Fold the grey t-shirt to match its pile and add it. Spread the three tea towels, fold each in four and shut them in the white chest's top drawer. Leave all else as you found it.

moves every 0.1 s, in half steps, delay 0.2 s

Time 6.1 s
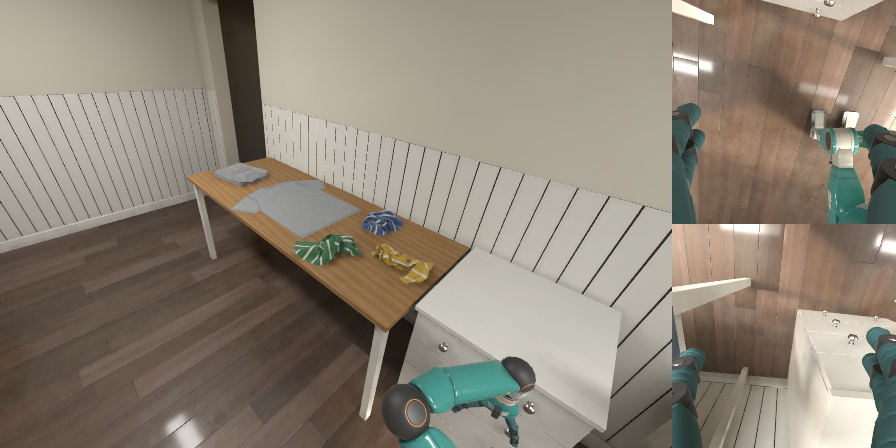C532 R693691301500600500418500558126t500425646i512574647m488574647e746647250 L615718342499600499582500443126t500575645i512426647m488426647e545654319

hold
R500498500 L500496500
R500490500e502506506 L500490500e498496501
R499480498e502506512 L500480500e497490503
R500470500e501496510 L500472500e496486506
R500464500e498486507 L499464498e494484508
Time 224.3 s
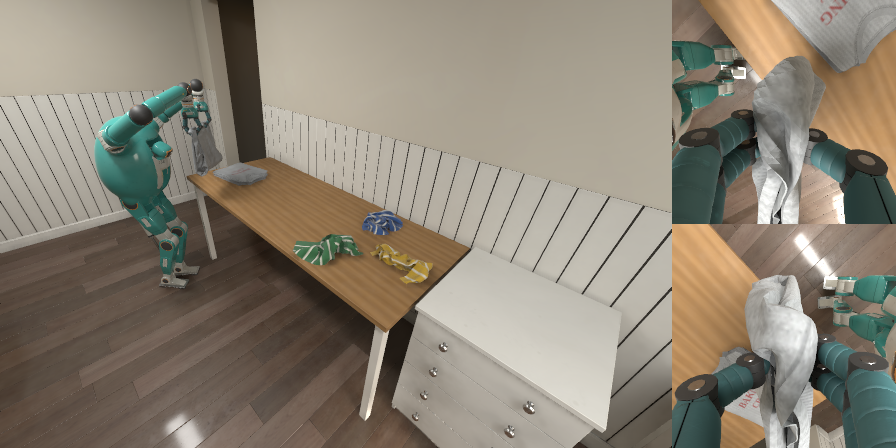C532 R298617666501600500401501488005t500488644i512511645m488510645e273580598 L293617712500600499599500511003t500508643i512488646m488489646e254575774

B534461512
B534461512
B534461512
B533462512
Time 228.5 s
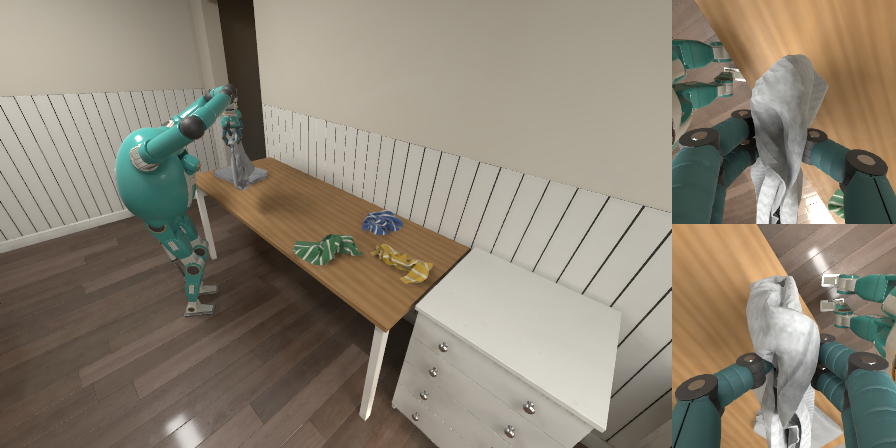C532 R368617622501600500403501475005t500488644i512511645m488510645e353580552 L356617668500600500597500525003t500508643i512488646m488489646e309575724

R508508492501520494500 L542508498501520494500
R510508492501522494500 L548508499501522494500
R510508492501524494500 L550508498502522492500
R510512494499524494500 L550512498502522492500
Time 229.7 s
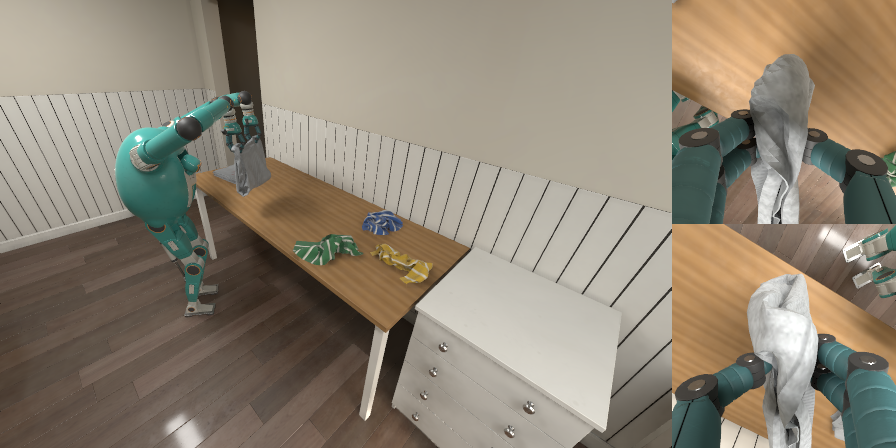C532 R375625619514599499404514526005t500488644i512510645m488510645e352580547 L387625665514599499596487474003t500508644i512488646m488489646e322584711

R512520503501522494500 L553520484502522492500t500483491
R511522505501522494500 L554522482502522492500
R511522505502522492500 L553524484502522490500
R511524505502522492500 L551524484502522490500
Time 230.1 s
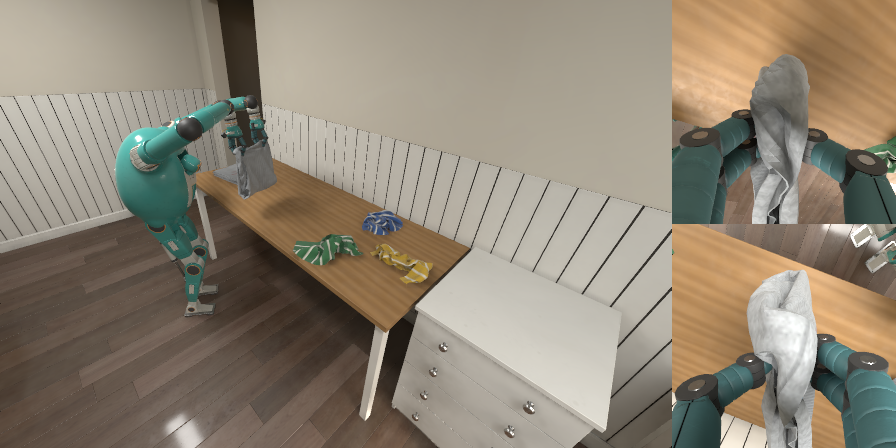C532 R377629620519598497411518541005t500488644i512510645m488510645e353581548 L398629661518598498589483458002t500509644i512489646m488489646e327588704

R511528505502522492500 L547526485502522492500
R511530507502522492500 L540530487502522492500
R509530506502522492500 L535530490502520492500
R505530505503522495500 L524530493502520492500
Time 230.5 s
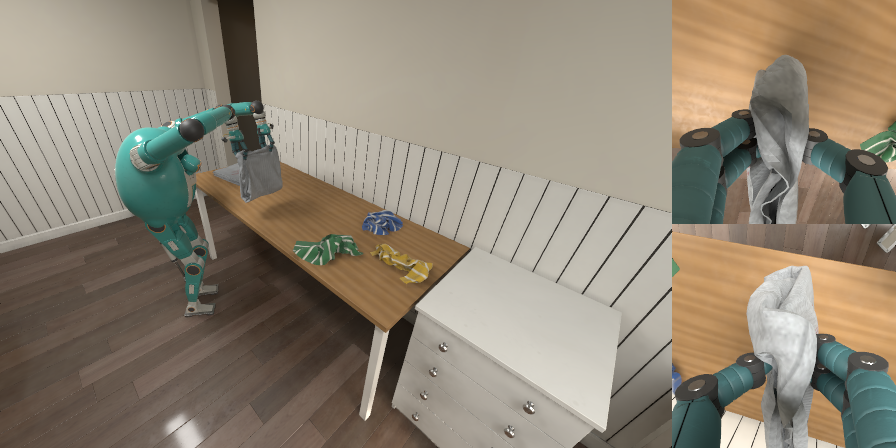C532 R380634621523597496419522554005t500488644i512510645m488510645e353582549 L407634658522597496581479446002t500509644i512489646m488489646e330592698

R503534505503520495500e502504507 L515534497502520492500
R501540504502514499500e504508507 L508542502503514497500
R499546506501508502500e509516504 L503546503502506500500
R497552505501504504500e513522505 L501554502501504504500
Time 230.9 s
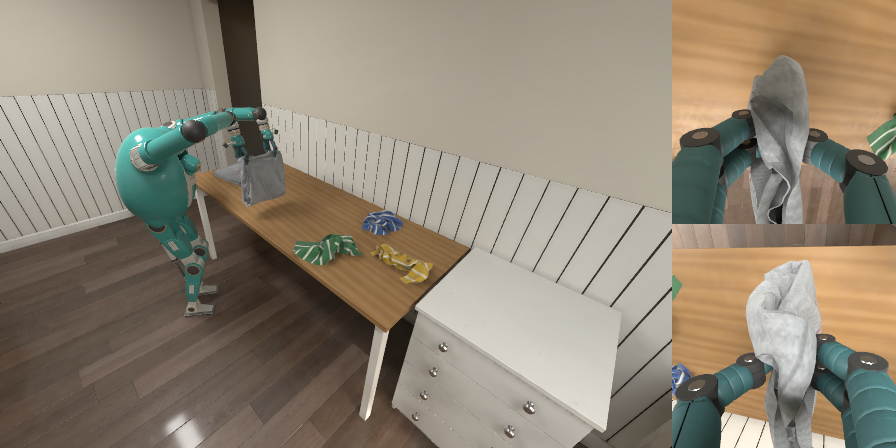C532 R381642622526596494429524567005t500489644i512510645m488510645e355584551 L412642657526596494571476433002t500509644i512489646m488489646e332597696

R494552507501502502500 L501552502501504504500
R491544510501502502500t500517492 L497544505501502502500
R487540513501502504500 L492540508501502504500
R481538518501502506500 L486538517501500506500
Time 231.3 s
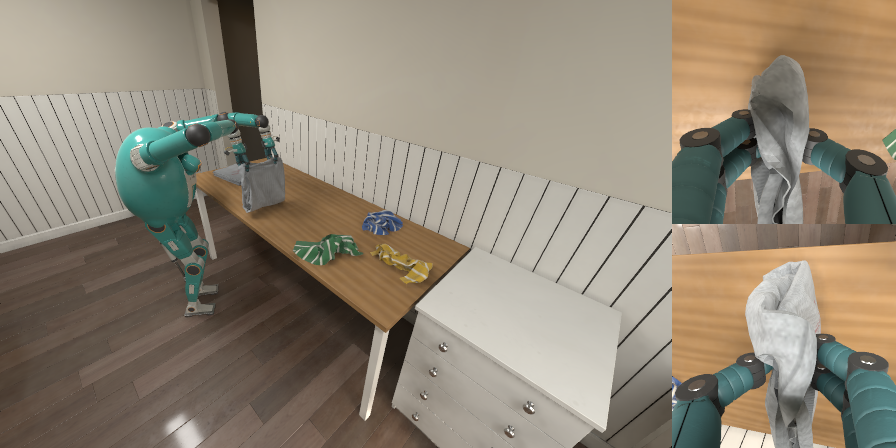C532 R380654624523597494430521569005t500489644i512510645m488510645e358589553 L412654658523597494570479431002t500508644i512489646m488489646e334603698

R476538523501500506500m500487495 L478536522501500506500
R473534526501500506500i500487494 L473534528501500506500
R470534530501500506500 L470532532501500506500
R470532530501500506500t500517491m500487494 L467532533501500506500
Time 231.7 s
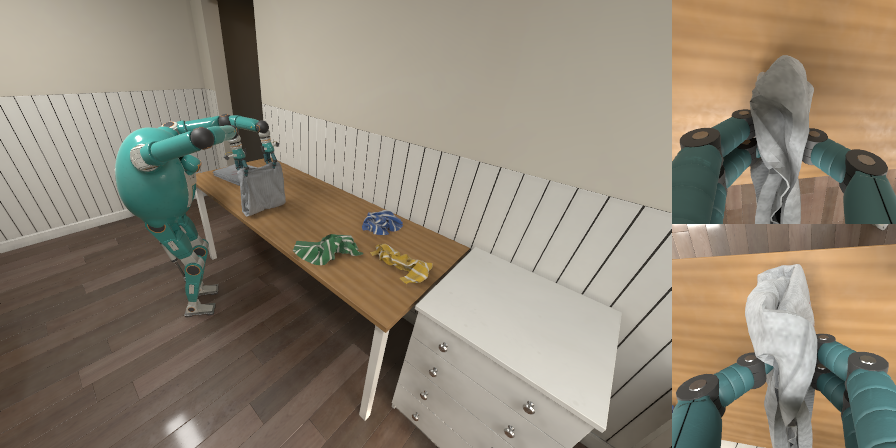C532 R375661628519598494430518569004t500489644i512510645m488510645e359592556 L409661661519598494570482431002t500508644i512489646m488489646e333606702

R470532532501500506500 L467532533501500506500
R470532530501502506500e504512534 L470534532501500506500
R471534528501500506500e504512534 L470534530501500506500
R471532528499500504500 L471534528499502504500
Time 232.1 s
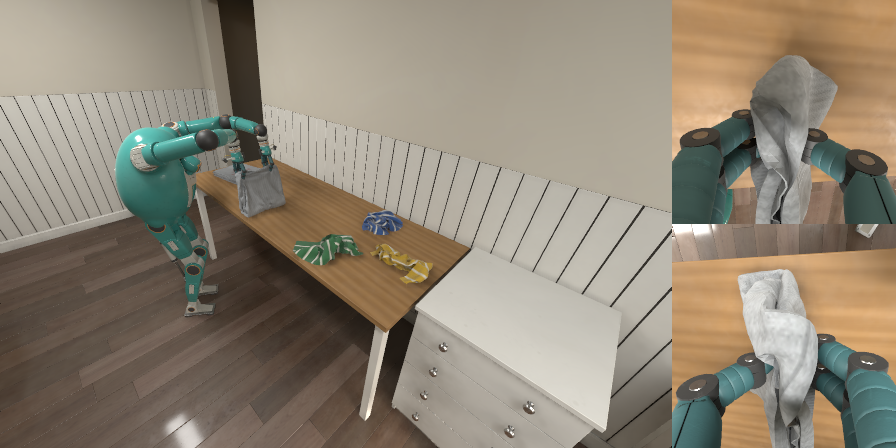C532 R369668635515599494429515569004t500489644i512510645m488510645e361596563 L401668668515599495571486431002t500508644i512489646m488489646e330608711

R473536526 L473536528
R475532527498500501500 L475532529498500501500
R473532526 L473532526
R473534528 L473534526498500501500
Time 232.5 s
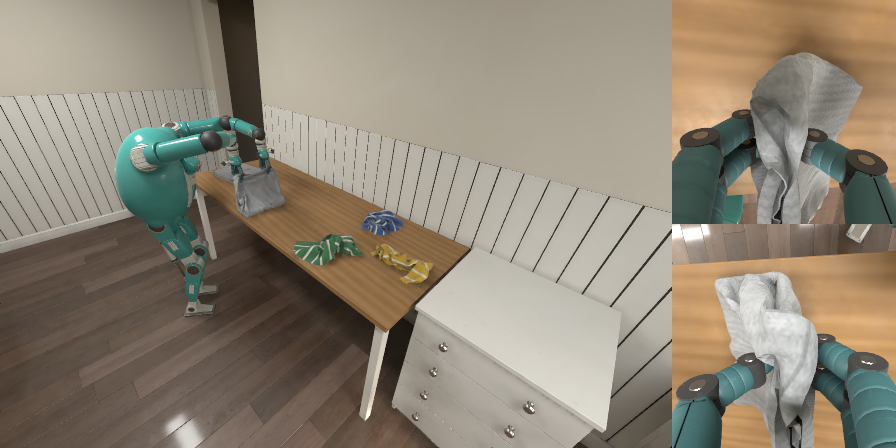C532 R363675640512599493429513569004t500489644i512510645m488510645e362599570 L395675674512599494571487431002t500508644i512489646m488489646e327611720

R473534526500502502500 L473532526
R473534526498502501500 L473534528498500501500
R473534526 L473532528e479506528
R473534526 L473534528e479506526
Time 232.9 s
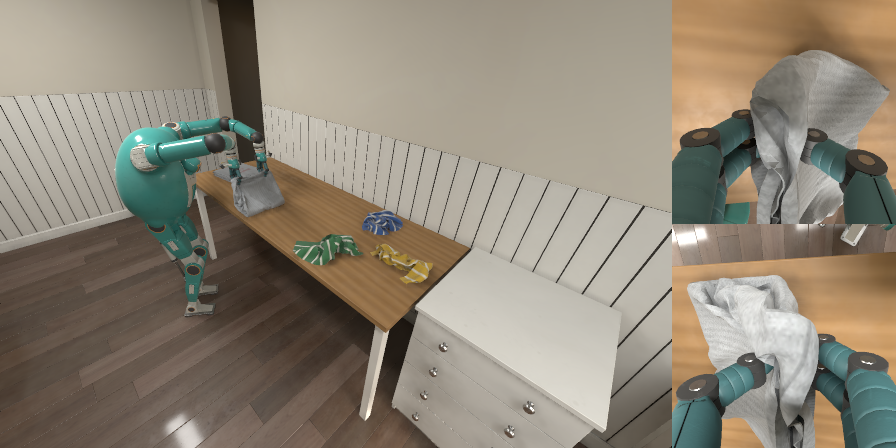C532 R356684647511599491429514569004t500489644i512510645m488510645e362604581 L388684681511599492571486431002t500508644i512489646m488489646e321615729

R473532526500500502500 L473532526498500501500
R471536526498500501500 L473536526
R473534528 L475534527
R473534526499500498500 L475534527499500498500
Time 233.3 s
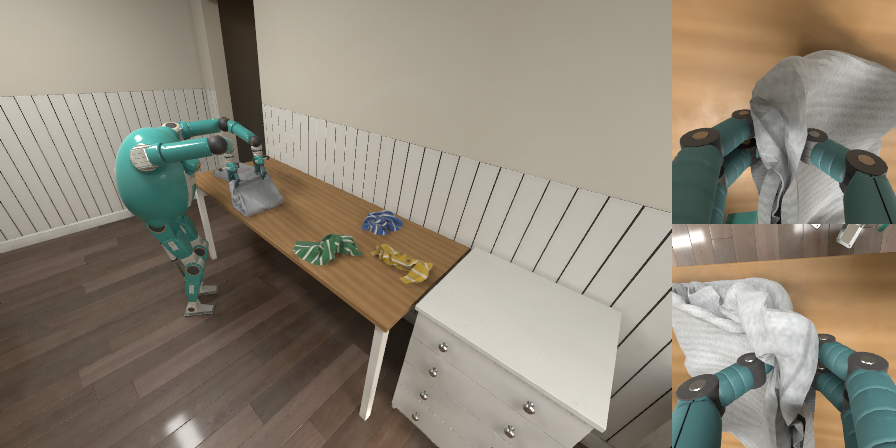C532 R350691653510599490429514569004t500489644i512510645m488510645e361609589 L382691687510599490571486431002t500508644i512489646m488489646e317617735

R474534524497500497500 L473536526497500497500
R473536526e485518544 L471536526497500497500
R473536526499500498500 L473536528
R473536526497500497500 L473536528499500498500
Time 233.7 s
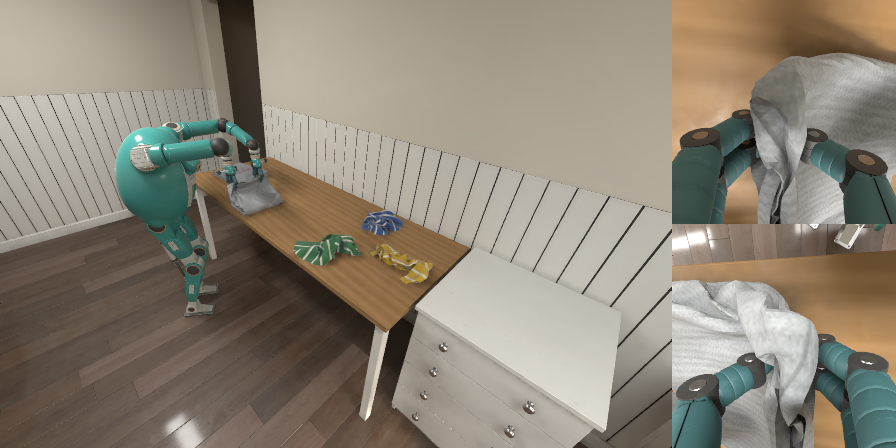C532 R344699658512599488429517569004t500489644i512510645m488510645e358614598 L377699692512599489571483432002t500508644i512489646m488489646e311621741

R475534525497500497500 L475534525497500497500
R476532523499500498500 L478532523497500497500
R481526520499500498500 L481528520499500498500
R484522515 L484522517499500498500
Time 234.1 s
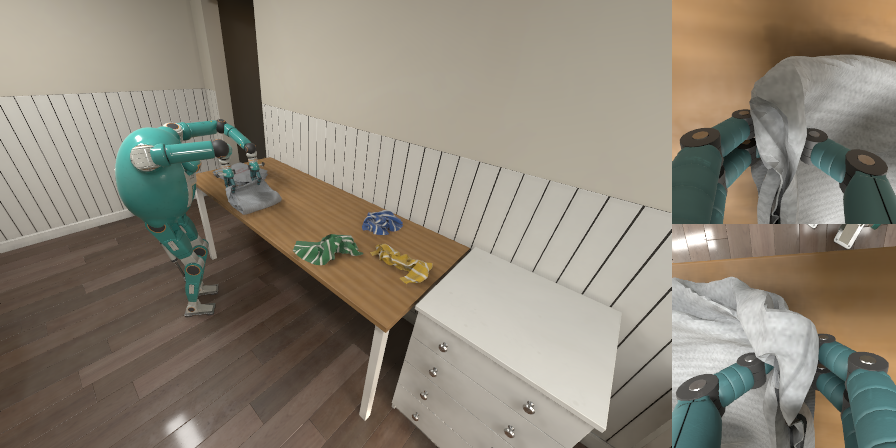C532 R338706664514598486429519568004t500489644i512510645m488510645e354619607 L371706698514598487571481432002t500508644i512489646m488489646e305624746

R487516511 L489516512
R492508506 L494508507
L498502501
hold
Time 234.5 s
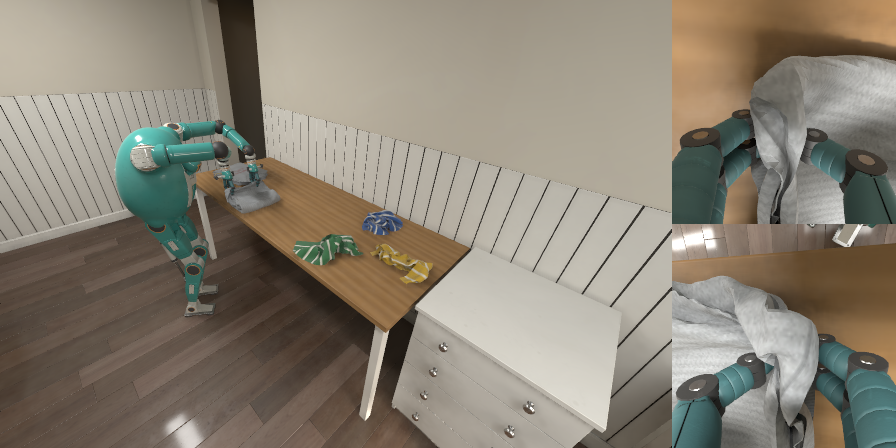C532 R336710666514598486430520568004t500489644i512510645m488510645e352622610 L368710700515598486571480432002t500508644i512489646m488489646e302625748

R500500500
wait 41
Rt500516492i500488495m500488495 Lt500484492i500514494m500514494
Rt500513494i500490496m500490496 L500500502502502500500t500489495i500510496m500511496
R498500501502500500500t500512495i500491497m500491497 Lt500500499i500502499m500502499
Rt500508497i500494498m500494498 L500498502501500502500t500507501i500497500m500496500
R500498500503500503500t500499500i500501500m500502500 Lt500508502i500495501m500495501
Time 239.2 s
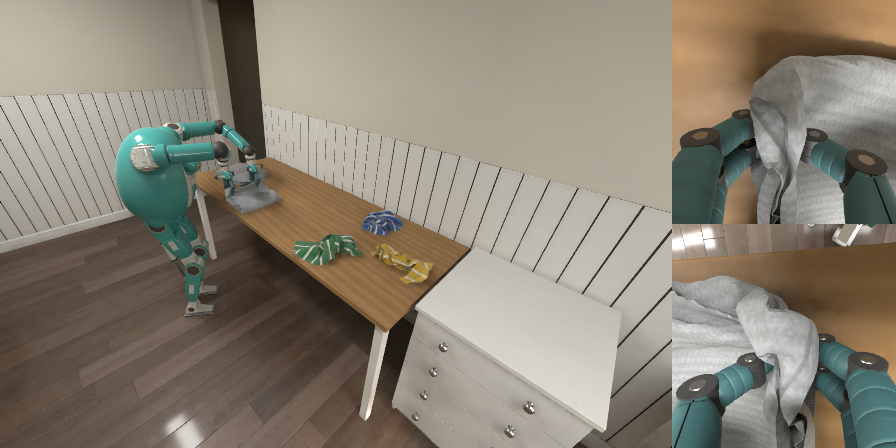C532 R336710666514598486430520568005t500489644i512511645m488510645e352622610 L368710700514598486570480432003t500509644i512489646m488489646e302625748

R500498500t500493501i500507501m500507501 L498498500503500503500t500510502i500492501m500492501
R500498502501500502500 L498500500t500508501i500494500m500495500
R498498501501500502500t500490501i500510500m500510500 L500500500501500502500t500506500i500494500m500494500
Rt500495500i500505500m500505500 L500498502501500502500t500502500i500497500m500497500
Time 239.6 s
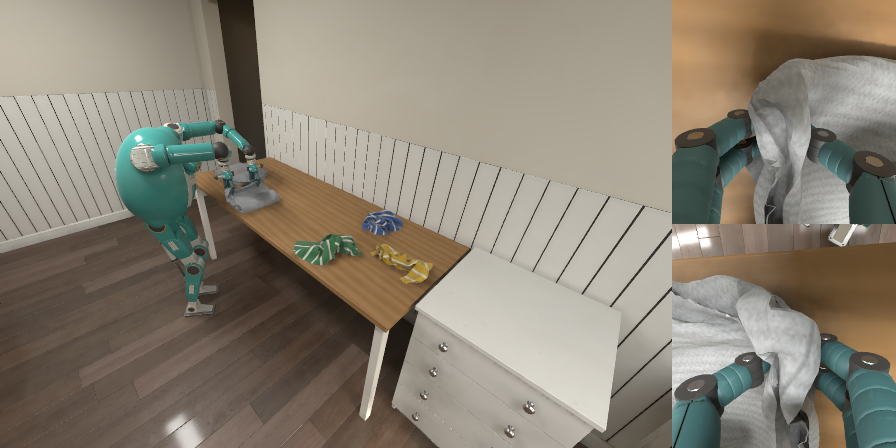C532 R335710667513598488429518568014t500484645i512515646m488515646e353622609 L368710700513598488571483431019t500519646i512483647m488483647e303625747

R500500502501500502500t500493500i500507500m500507500 L498498501501500502500t500504500i500495500m500494500
R498500501503500503500t500496500i500504500m500504500 L498498501501500502500m500496500
Rt500494500i500506500m500506500 L500500502501500502500t500506500i500494500m500494500
R500498500502500500500i500504500m500504500 L500498500504500501500t500503500i500497500m500497500
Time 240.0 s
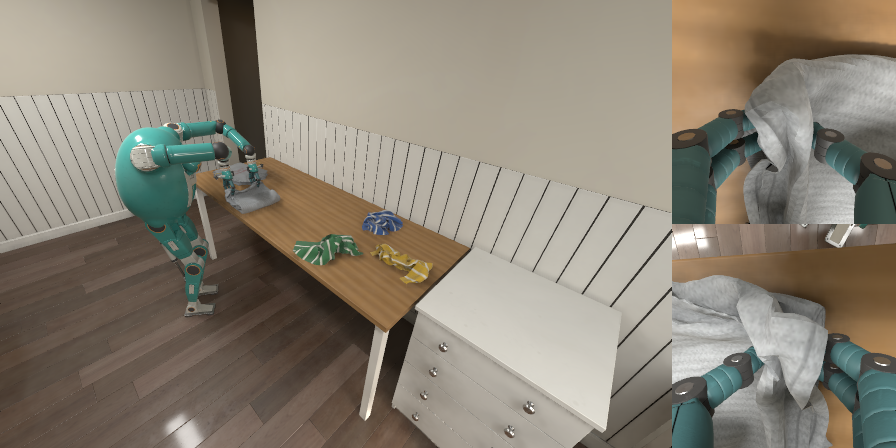C532 R335709667511599489429516569030t500476645i512523647m488523647e354622608 L368709701511599489571485431029t500524646i512478647m488477647e304624747

R500498502501500502500t500494500i500506500m500506500 Lt500506500i500494500m500494500
R500498502501500502500t500496500i500504500m500504500 L498498500501500502500t500503500i500497500m500497500
R500500500501502502500t500494500i500506500m500506500 Lt500507500i500493500m500493500
R500500500503500503500t500497500i500504500m500504500 L500498502501500502500t500503500i500497500m500497500
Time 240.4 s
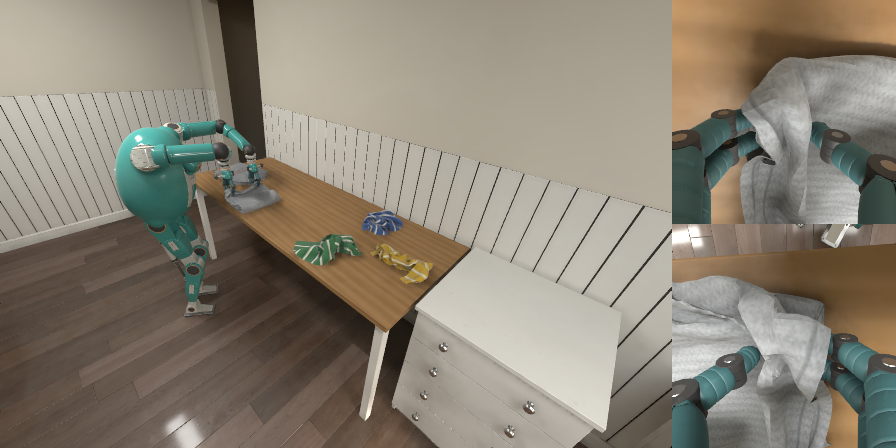C532 R335709667510599491429513569042t500470645i512529647m488529647e354622608 L368709701510599491571486431041t500530646i512472647m488472647e304624746

Rt500494500i500507500m500507500 L500500502503500503500t500507500i500493500m500493500
R498498501502500500500t500496500i500504500m500504500 L500500500t500503500i500497500m500497500
R498498501501500502500t500493500i500507500m500507500 L498500500501500502500t500507500i500492500m500492500
R500498502501500502500t500496500i500503500m500504500 L498498501501500502500t500503500i500497500m500497500
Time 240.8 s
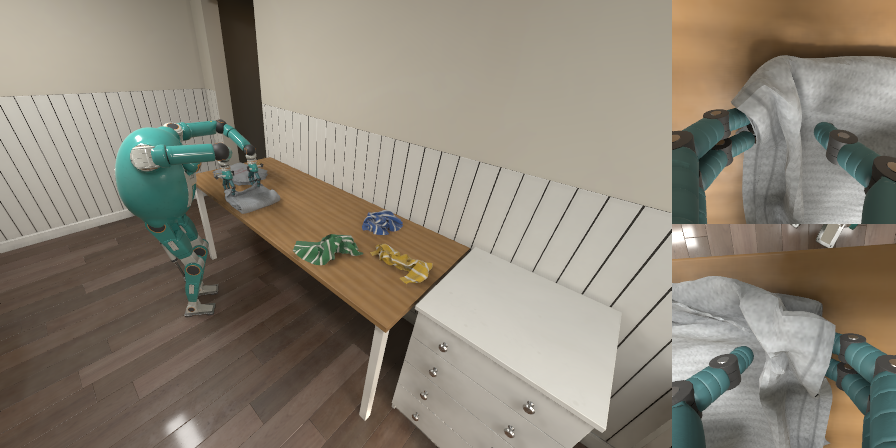C532 R335709667508599492429511569053t500464645i512535647m488535647e355623606 L367709701508599493571489431052t500535646i512466647m488466647e305624746

R500500502501500502500t500493500i500507500m500507500 L498498501501500502500t500507500i500492500m500492500
R498500501503500503500t500496500i500504500m500504500 L500498500501500502500t500503500i500496500m500497500
Rt500494500i500506500m500506500 L500498500t500507500i500493500m500493500
R500498500 L500500502502500500500t500504500i500496500m500496500
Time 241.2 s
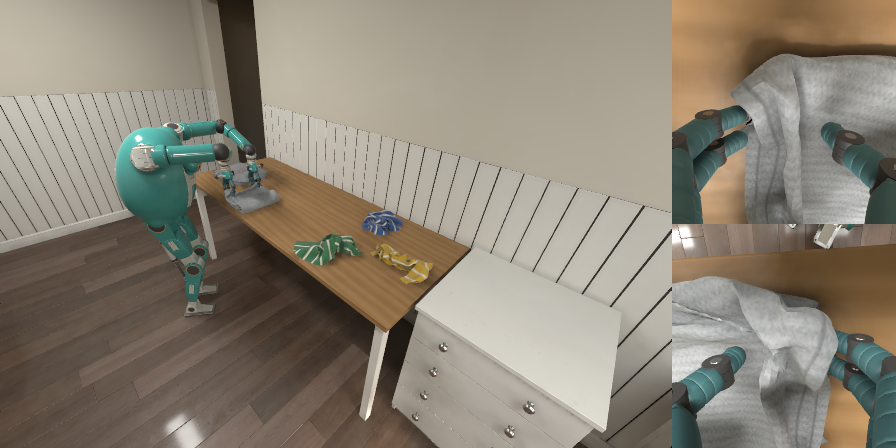C532 R334709668507600494428509569066t500458645i512541647m488541647e355623605 L367709702506600494571491431064t500541646i512460647m488460647e306624745

Rt500496500i500505500m500504500 L500500502502500500500t500505500i500495500m500495500
R500498500502500500500i500503500
R500500500
Rm500501500
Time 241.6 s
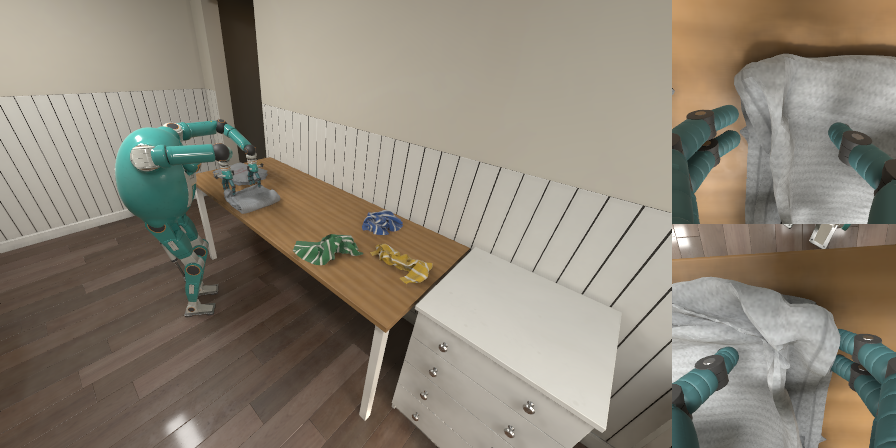C532 R334708668506600494428508569075t500453645i512545647m488545647e355623605 L367709702506600495571492430074t500546646i512455647m488455647e306623745

hold
hold
R498500500498500500500i500499500 L498500508498502500500i500501500
R494500499498498500500i500500499 L495500513497506497500i500500499
R492500500497496497500t500505500i500497500m500497500 L493502519495508495500t500495500i500503500m500503500
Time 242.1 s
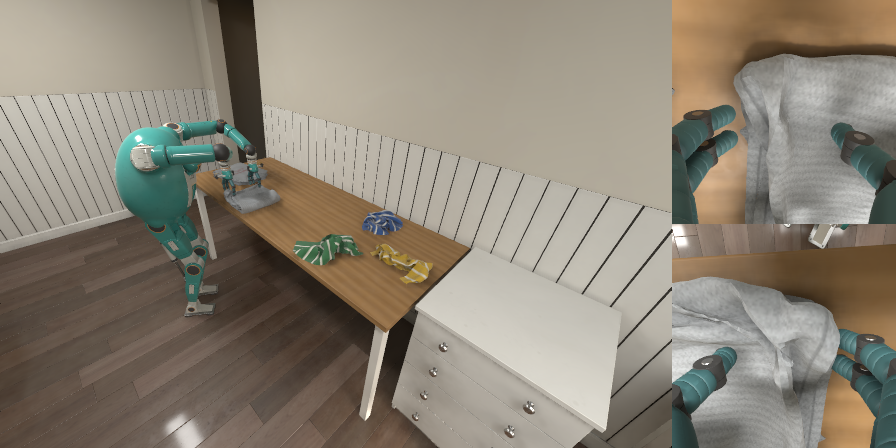C532 R334709668506600495428507569077t500452645i512547647m488546647e355623605 L367708702506600495571492430077t500548646i512453647m488454647e306623745

R490500500495496495500t500503500i500497500 L495504521494510492500t500497500
R490500500495496495500t500504500i500496500m500497500 L497506522492512492500t500496499i500504500
R492500500497496497500t500511499i500490499m500491499 L500508518491512494500t500490498i500509499m500508499
R496500499497496497500t500502500i500498500m500498500 L501512515493510494500t500498500i500502500m500502500
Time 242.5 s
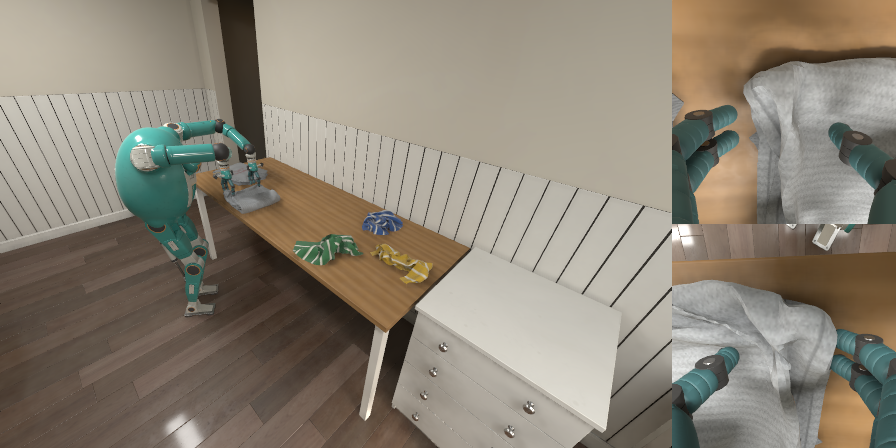C532 R332708668508599492427511567072t500455645i512544647m488544647e354622608 L366709706509599490566486426072t500545646i512456647m488456647e300624749

Rt500508500i500494500m500493500 L503512511495508495500t500492500i500507500m500508500
Rt500497500i500502500m500501500 L506514508t500503501i500499501m500499500
Rt500498500i500501500 L507516506t500502500i500499500m500499500
Rm500502500 L506514501i500498500m500498500
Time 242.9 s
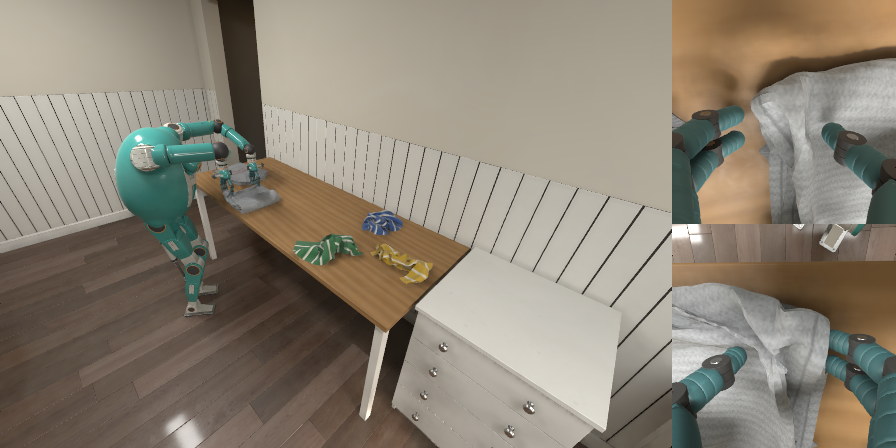C532 R332709668510599491426514565059t500462645i512538646m488539647e353622609 L366711709512598484560480423059t500538645i512462647m488462647e298626751

L504510501
L502506500
hold
hold
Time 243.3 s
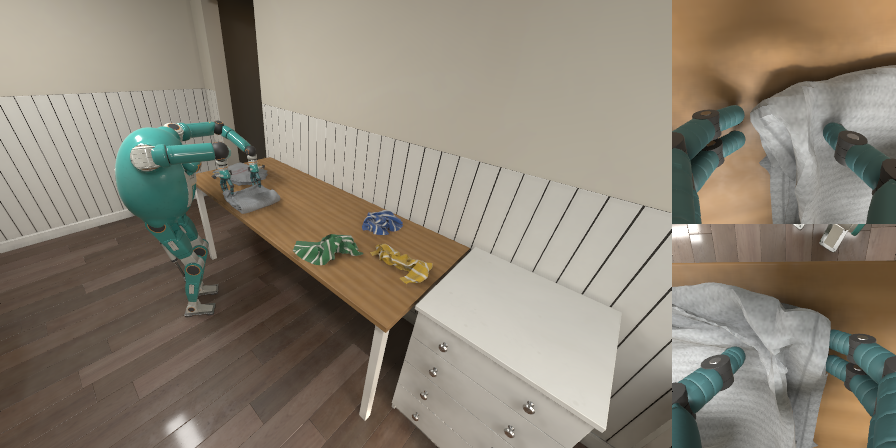C532 R332709668510599491426514565064t500459645i512540646m488540646e353622609 L367714709512598484560480423064t500541645i512460647m488460647e299627750

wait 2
Rt500501500i500499500m500499500 Lt500499500i500501500m500501500
Rt500506500i500496500m500496500 Lt500494500i500504500m500504500
Rt500501500i500499500m500499500 Lt500499500i500501500m500501500
Ri500499500m500498500 Lt500493499i500506499m500506499
Rt500501500 Lt500499500i500501500m500501500
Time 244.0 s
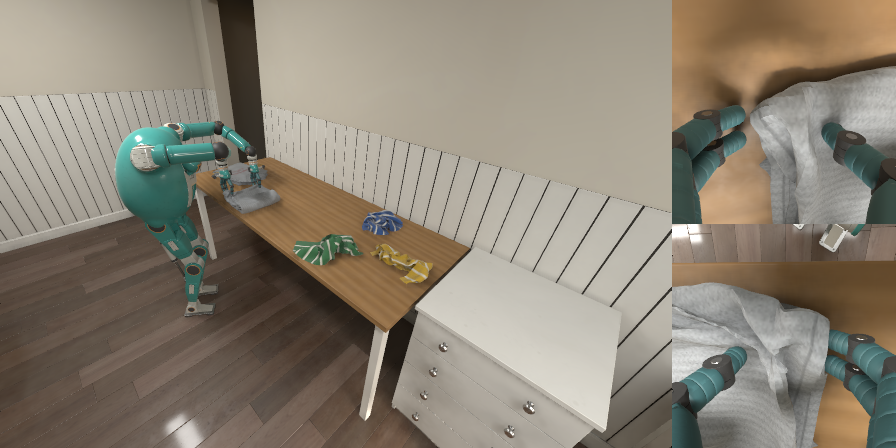C532 R331709668510599491426514566059t500462645i512538646m488539647e353622609 L367714709512598484560480423059t500538645i512462647m488462647e299627750

Rt500506500i500496500m500496500 Lt500494500i500504500m500504500
R500502500t500501500i500499500m500499500 L500502500t500501500i500500501m500501500
Rt500507499i500494499m500494499 Lt500501500
Rt500501500i500497500m500497500 Lt500499500i500501500m500501500
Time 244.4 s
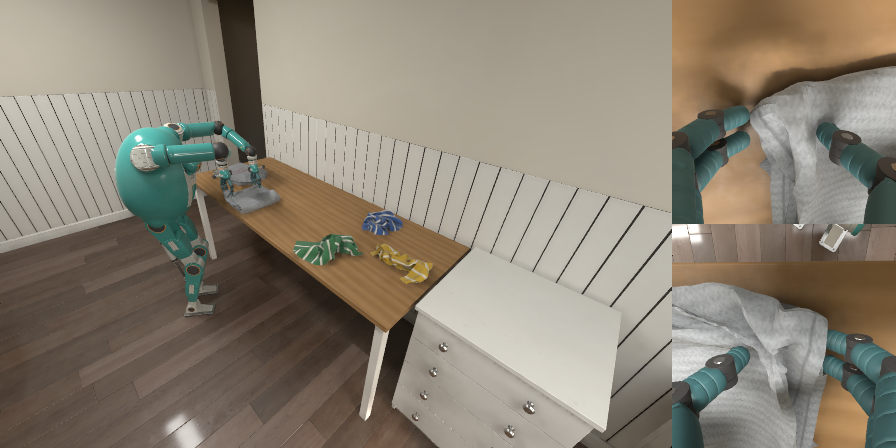C532 R331709668510599491426514566055t500465645i512536646m488536647e353622609 L367714709512598484560480423052t500534645i512465647m488465647e299627750

Rt500505500i500497500m500497500 Lt500495500i500504499m500503500
Rt500500501i500500501m500500501 Lt500496500m500504500
Rt500503500i500498500m500498500 Lt500495499i500505499m500505499
Rt500509498i500493499m500493499 L502502499t500489498i500510499m500510499
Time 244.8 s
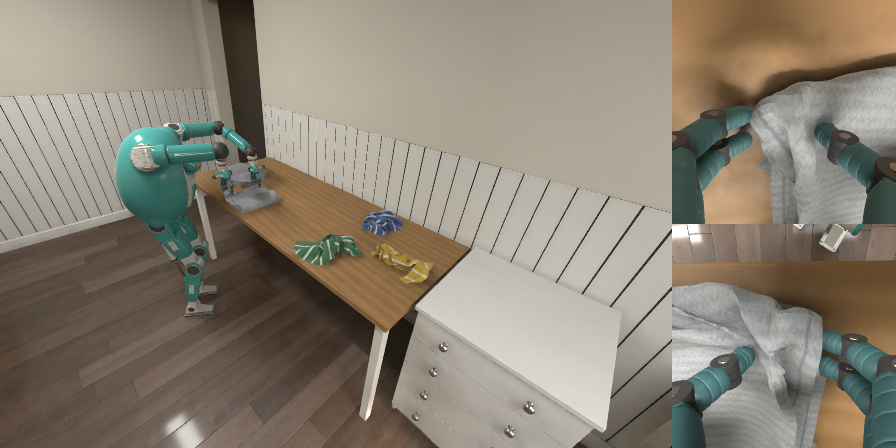C532 R332709668510599491426514566048t500468645i512533646m488533646e353622609 L367714709512598484560480423049t500533645i512467646m488467647e299627750

Rt500501500i500499500m500499500 Lt500488497i500510498m500510498
Rt500497500i500499500m500499500 L500500500t500492499i500507499m500507499
Rt500497501i500500501m500499501 Li500504500m500504500
Rt500503500i500498500m500498500 Lt500500501i500501501m500501501
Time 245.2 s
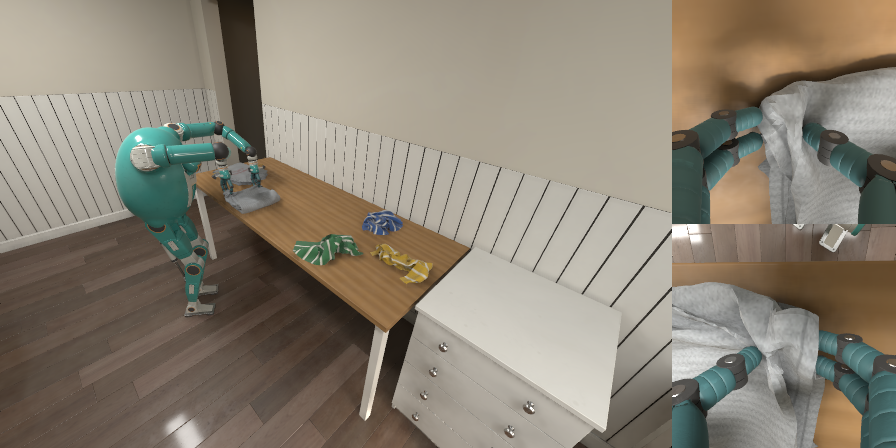C532 R332709668510599491426514566043t500471645i512530646m488530646e353622609 L368715709512598484560480423027t500521643i512477645m488477645e299628750

R500502500t500500501i500500501m500499500 L500502500t500504501i500497501m500497501
Rt500500501i500499500m500499500 Lt500508502i500494501m500494501
Rt500499500i500499500 Lm500494501
Lt500505501
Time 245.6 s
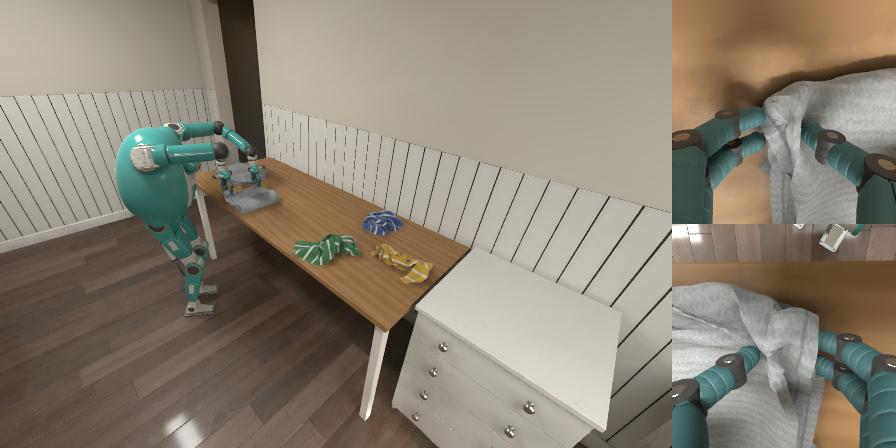C532 R331709668510599491426514566041t500471646i512530647m488529647e353622609 L368715709512598484560480423029t500523644i512477646m488477646e299628750

Rt500502500i500498500m500498500 Lt500500501i500500501m500500501
Rt500503499 Lt500497500i500502500m500503500
Rt500501500i500499500m500499500 Lt500492498i500505499m500506498
Rt500504499i500497499m500497499 Lt500489497i500508498m500508498
Rt500507499i500495499m500495499 Lt500494498i500505499m500505499
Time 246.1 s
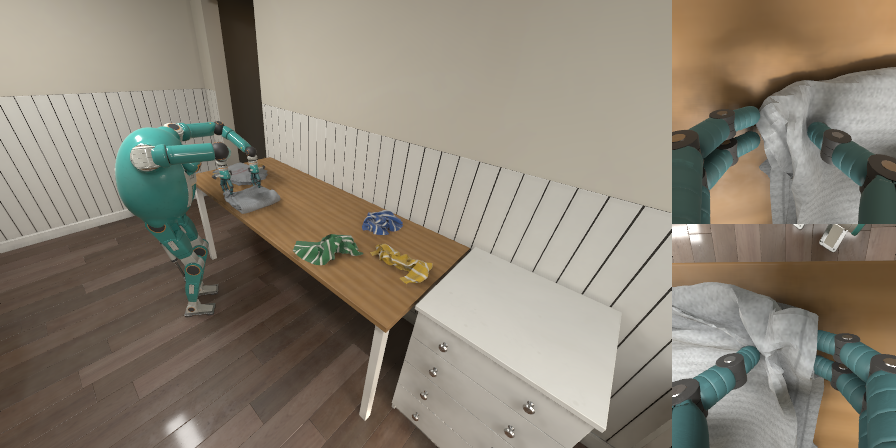C532 R331709668510599491426514566038t500473645i512528647m488527647e353622609 L368715709512598484560480423035t500526646i512474646m488474647e299628750

Rt500508498i500494499m500494499 Lt500499500i500502500m500502500
Rt500507498i500494499m500494499 Lt500501501i500501501
Rt500508498i500492499m500492499 L500502500t500501501i500500501
Lt500502502i500499501m500499501
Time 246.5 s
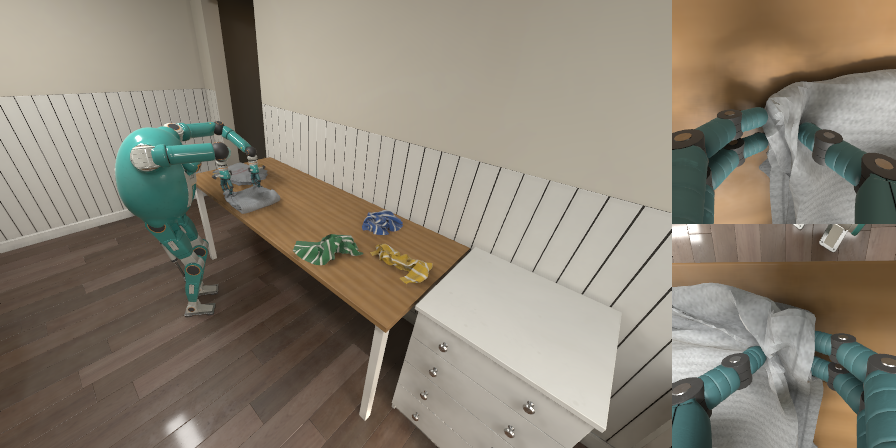C532 R331709668510599491426514566027t500479644i512523646m488523646e353622609 L368715709512598484560480423023t500520644i512479645m488480645e299628750

R500502498t500507499i500493499m500493499 L500502498t500500501i500501500m500500501
Rt500505499i500495499m500495499 Lt500495499i500504499m500503500
Ri500496499 Lt500488496i500510498m500509498
R502502500t500502500i500497500m500497500 L500502500t500484494i500513496m500513496
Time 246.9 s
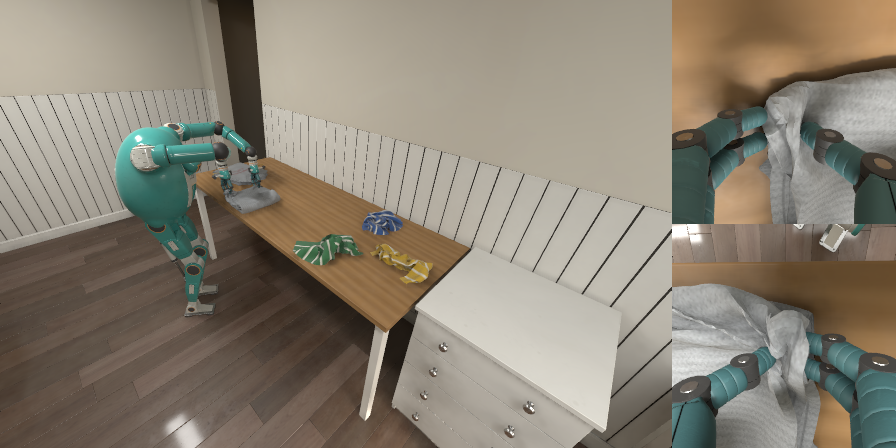C532 R332709667510599491426514565011t500487642i512516645m488515645e353622609 L368715709512598484560480423025t500521645i512479646m488479646e299628750

Rt500503500i500496500m500496500 Lt500484493i500514495m500514495
Ri500497500m500497500 Lt500489496i500510497m500510497
Rt500503500i500497500m500497500 Lt500494498i500506499m500505499
Rt500505499i500496499m500496499 Lm500505499
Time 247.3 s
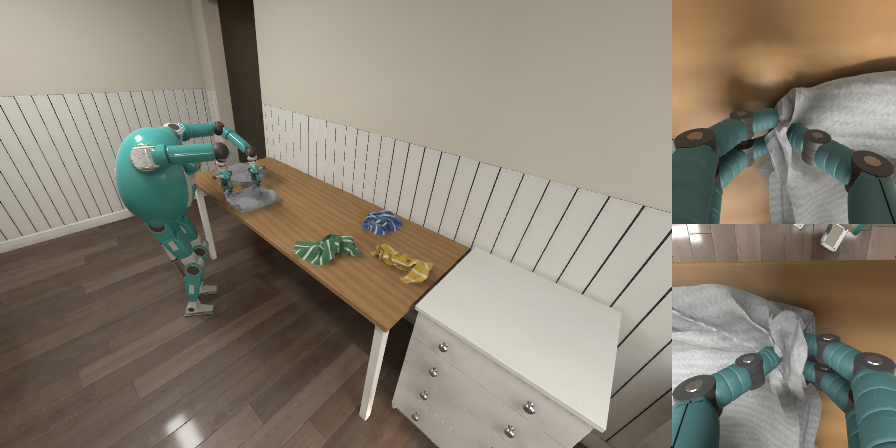C532 R332710667510599491426514566006t500489642i512513645m488512644e353623609 L368715709512598484560480423001t500508641i512490643m488490643e299628750

Ri500495499 L500502500t500493498m500506499
R500502500t500511495i500490497m500491497 Lt500488495i500510496m500510497
Ri500491497
Rt500514494i500489496m500489496 L502502500t500487494i500511496m500511496
Rt500515493i500488495m500488495 Lt500486493m500511495
